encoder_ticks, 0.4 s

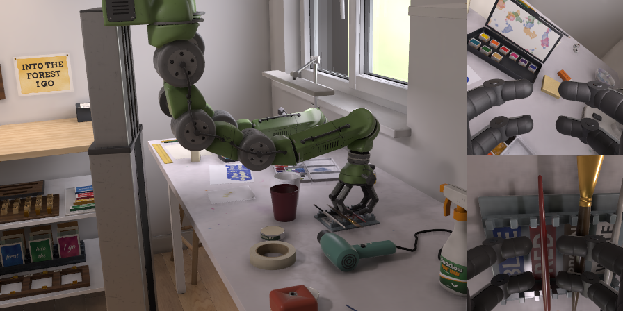R joints -12 8 44 50 124 141 -59, 528 -106 18, -11 -4 -99, -95 -27 12, 19, tips 18 -18 130, 18 17 130, -18 17 130, -18 -18 130. L joints 7 -15 58 52 58 136 -19, 390 466 120, -37 86 -34, 72 50 49, 21, tips 18 18 130, 18 -18 131, -18 -18 131, -18 18 131. Torso joints 641. Base. Camera 170 -1657 649, 2 96 -27, 100 -4 -5
1911,2143,2551,2617,3463,3652,1378,19,18,-18,130,18,17,130,-18,17,130,-18,-18,130,2131,1879,2706,2638,2711,3592,1834,21,18,18,130,18,-18,131,-18,-18,131,-18,18,131,641,0,0,2048

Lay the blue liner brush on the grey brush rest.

1911,2142,2557,2616,3459,3657,1374,21,18,-19,131,18,19,130,-18,19,130,-18,-19,130,2131,1879,2706,2638,2711,3592,1834,21,18,19,131,18,-19,131,-18,-19,131,-18,18,131,641,0,0,2048
